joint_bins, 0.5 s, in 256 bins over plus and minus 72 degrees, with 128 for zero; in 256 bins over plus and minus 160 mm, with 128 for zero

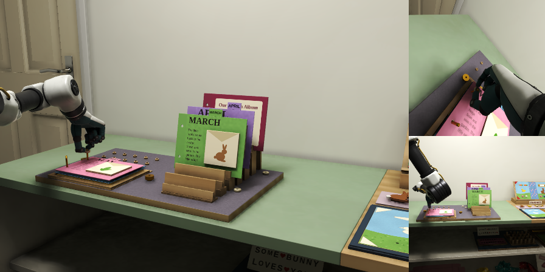R joints -17 30 109 16 -54 19, 372 -380 61, 0 -3 -100, 99 -10 0, 5, tips 18 32 106, 19 59 108, 7 43 68, -10 41 61, -21 40 55. Torso joints 432. Base. Camera -801 -975 400, 95 20 -23, 20 -98 -1

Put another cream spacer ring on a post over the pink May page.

128 129 122 139 136 125 5 128 128 128 128 128 128 128 128 128 128 128 128 128 128 128 128 128 128 128
